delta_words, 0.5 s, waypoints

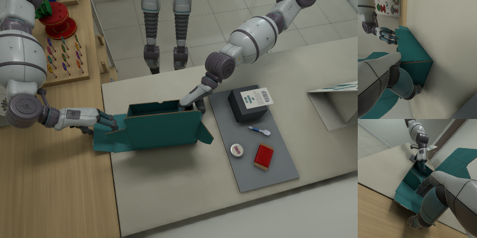R -263 765 289, 25 97 -7, 96 -24 13, 75, tips 22 10 153, 29 105 154, 6 105 154. L 89 787 317, 15 65 -75, 99 -5 15, 3, tips 20 -47 152, 28 -71 153, 5 -70 153. Base. Camera 1633, 4 92 40, 100 -4 0

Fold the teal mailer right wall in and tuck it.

R right 14 down 4 away 1 tipaway 1 tipright 3 close 15t500507500i500492500m500492500 L down 9 near 1 tipnear 2 tipright 1 close 3t505473489i500517493m501509496 B500500500
